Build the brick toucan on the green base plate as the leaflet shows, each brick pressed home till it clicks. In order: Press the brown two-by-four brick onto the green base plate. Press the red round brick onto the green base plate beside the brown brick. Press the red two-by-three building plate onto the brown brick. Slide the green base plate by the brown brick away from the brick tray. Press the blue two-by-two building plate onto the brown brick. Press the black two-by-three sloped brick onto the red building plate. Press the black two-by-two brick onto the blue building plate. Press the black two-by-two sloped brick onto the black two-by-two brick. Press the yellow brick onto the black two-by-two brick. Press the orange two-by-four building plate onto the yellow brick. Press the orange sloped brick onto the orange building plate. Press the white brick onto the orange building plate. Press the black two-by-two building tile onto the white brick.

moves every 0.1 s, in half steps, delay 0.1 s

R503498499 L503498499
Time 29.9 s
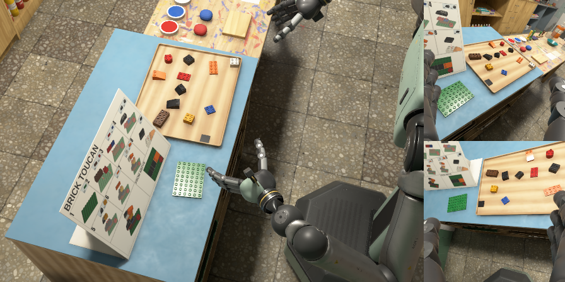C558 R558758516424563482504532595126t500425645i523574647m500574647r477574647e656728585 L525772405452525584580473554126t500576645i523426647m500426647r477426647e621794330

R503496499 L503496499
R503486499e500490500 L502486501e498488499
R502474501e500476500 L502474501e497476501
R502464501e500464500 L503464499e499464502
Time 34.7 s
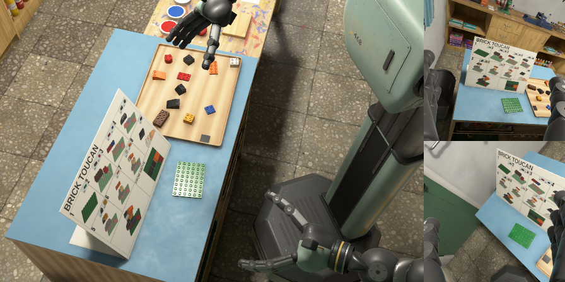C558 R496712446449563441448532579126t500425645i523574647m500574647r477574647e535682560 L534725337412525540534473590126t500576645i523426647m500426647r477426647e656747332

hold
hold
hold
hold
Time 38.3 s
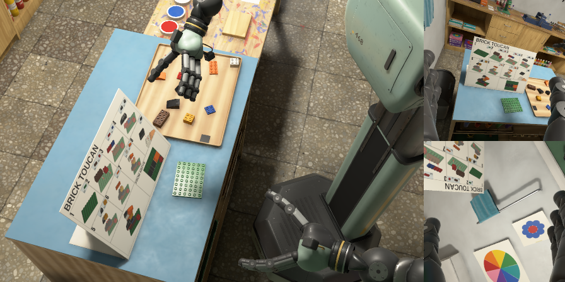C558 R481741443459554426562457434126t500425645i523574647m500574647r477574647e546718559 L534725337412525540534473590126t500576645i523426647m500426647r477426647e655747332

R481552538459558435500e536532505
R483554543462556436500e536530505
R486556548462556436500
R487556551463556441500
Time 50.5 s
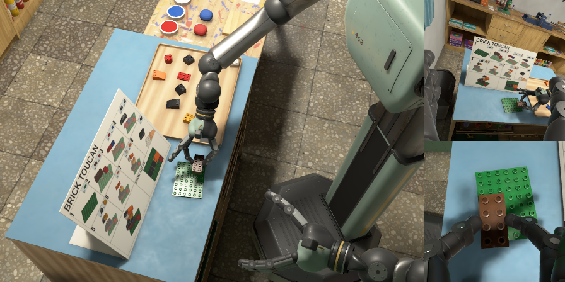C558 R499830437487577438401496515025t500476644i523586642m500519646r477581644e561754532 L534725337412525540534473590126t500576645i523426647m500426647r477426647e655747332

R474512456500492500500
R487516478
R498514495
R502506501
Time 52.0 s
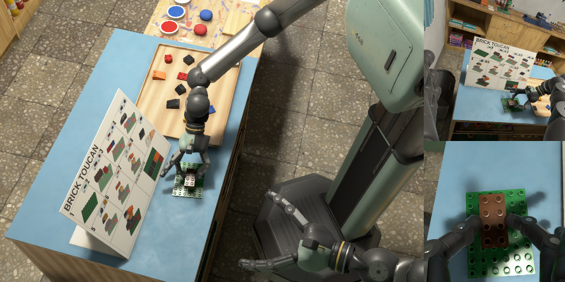C558 R493834427491577437401496510025t500476644i523586642m500519646r477581644e553755519 L534725337412525540534473590126t500576645i523426647m500426647r477426647e655747332

R494512498
R494512498500502500500
R496508499
R500504500
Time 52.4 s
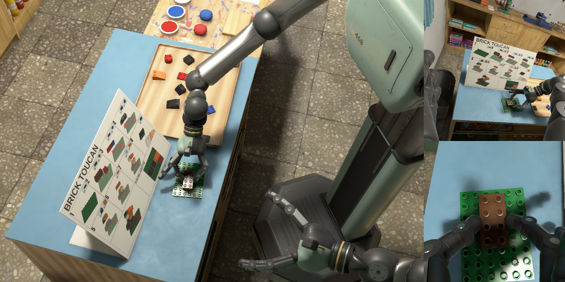C558 R491837426491577438401496510025t500476644i523586642m500519646r477581644e552755517 L534725337412525540534473590126t500576645i523426647m500426647r477426647e655747332

R501504503
R501506503
hold
hold
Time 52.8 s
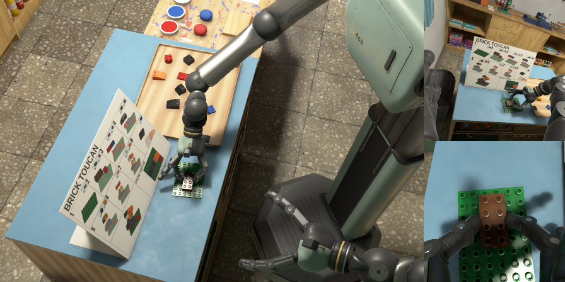C558 R491838426490577437401496511025t500476644i523586642m500519646r477581644e552755516 L534725337412525540534473590126t500576645i523426647m500426647r477426647e655747332

R501498503t500523490m500466483
R501496503t500527488m500461478
R504494501t500528487m500460477
R504496501
R504500501t500528487m500459477
R502504501
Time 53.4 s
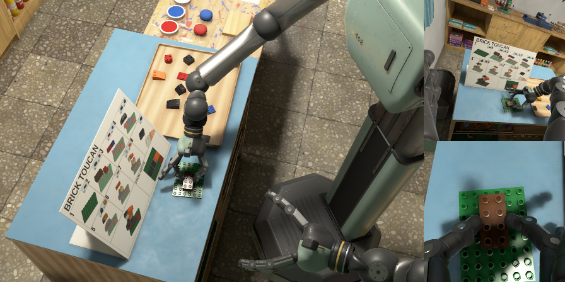C558 R491838426490578438401496511024t500477644i523586642m500519646r477581644e552755516 L534725337412525540534473590126t500576645i523426647m500426647r477426647e655747332

R502512501
R501520503
R501528503
R501538503
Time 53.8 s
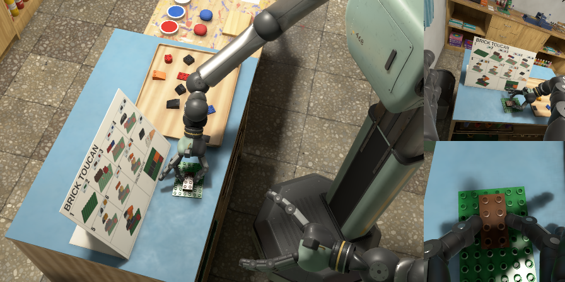C558 R492839426490577437401496510024t500477643i523586642m500519645r477581644e552755515 L534725337412525540534473590126t500576645i523426647m500426647r477426647e655747332

R501534503
R502528505
R502512505e497498503
R502498505
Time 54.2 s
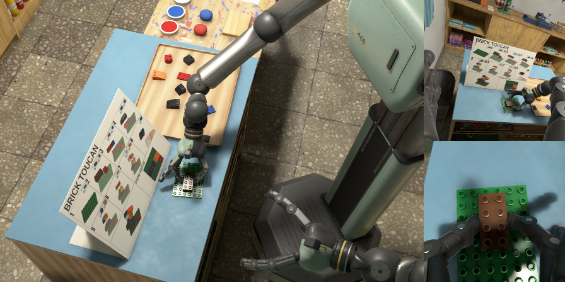C558 R491841426490576436401496510024t500477643i523586642m500519645r477581644e552755514 L535725337412525540534473590126t500576645i523426647m500426647r477426647e655747332

R502496505
hold
hold
hold
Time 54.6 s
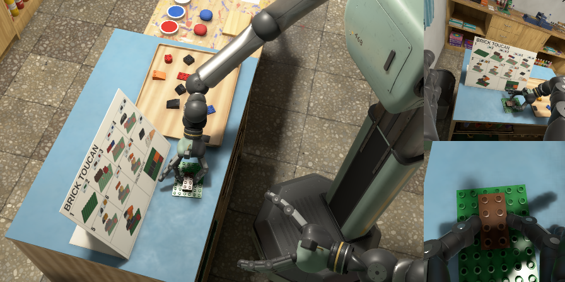C558 R491840426490577437401496511024t500477643i523586642m500519646r477581644e552755515 L534726337412525540534473590126t500576645i523426647m500426647r477426647e655747332

hold
hold
R500498500
Rt500490500m500500498
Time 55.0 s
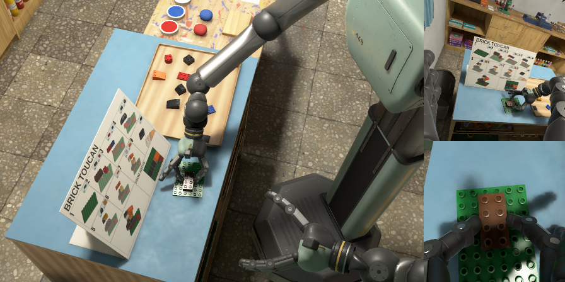C558 R492840426490577438401496511024t500477643i523586642m500519646r477581644e552755516 L534725337412525540534473590126t500576645i523426647m500426647r477426647e655747332

Rt500484500m500509500
Rt500481499m500509499
Rt500485499m500511500
Rt500498501m500509501
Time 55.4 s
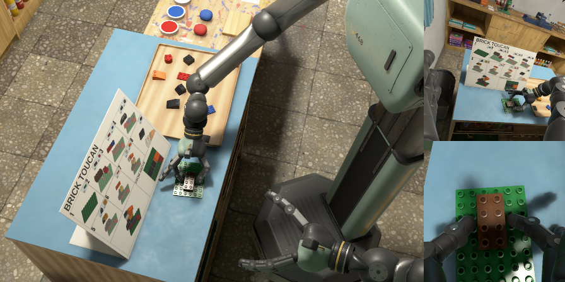C558 R492840426490577438401496511041t500466643i523586642m500525645r477581644e552755516 L534725337412525540534473590126t500576645i523426647m500426647r477426647e655747332

Rt500505501m500505501
Rt500508502m500502501
Rm500499501
hold
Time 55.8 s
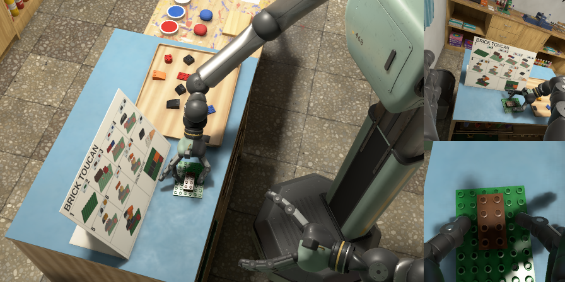C558 R492840426490577437401496511050t500464644i523586642m500532646r477581644e552755515 L534725337412525540534473590126t500576645i523426647m500426647r477426647e655747332

hold
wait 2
R501492503
R501484503
R502472501
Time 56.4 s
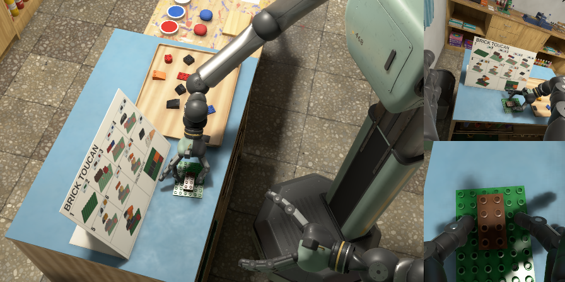C558 R492840426490577437401496511046t500467645i523586642m500531647r477581644e552755516 L534725337412525540534473590126t500576645i523426647m500426647r477426647e655747332

R504462500
R516458498
R525460497
R520474497
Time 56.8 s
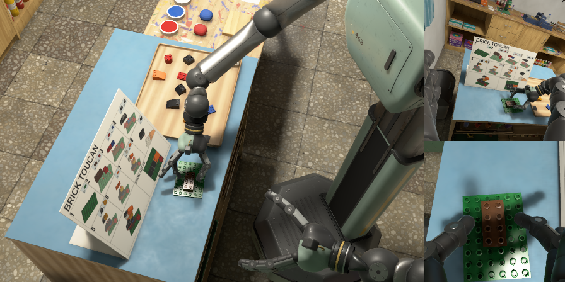C558 R493832426490577438401496511046t500467645i523586642m500531647r477581644e553754519 L534725337412525540534473590126t500576645i523426647m500426647r477426647e655747332

hold
hold
hold
Ri500505497r500506496
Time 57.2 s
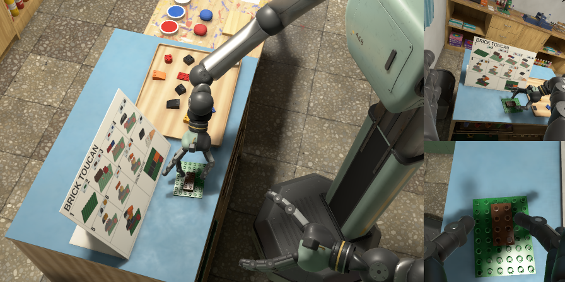C558 R495829425490578438401496511046t500467645i523586642m500531647r477581644e554754521 L534725337412525540534473590126t500576645i523426647m500426647r477426647e655747332

Ri500508494r500511493
Rt500498500m500502500r500513492
Rt500495500i500510492m500505500r500513491
Rt500491500i500512491m500509500r500511492
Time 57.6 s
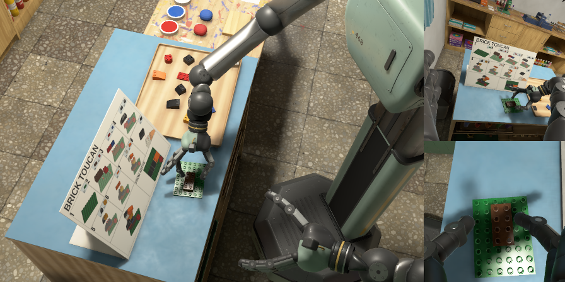C558 R495829425490577437401496511046t500467645i523591639m500531647r477591639e554754521 L534725337412525540534473590126t500576645i523426647m500426647r477426647e655747332

Rt500489500m500511500r500507494
Rt500488500m500512500r500505496
Rt500487500i500503497m500512500
Rt500487500m500512500
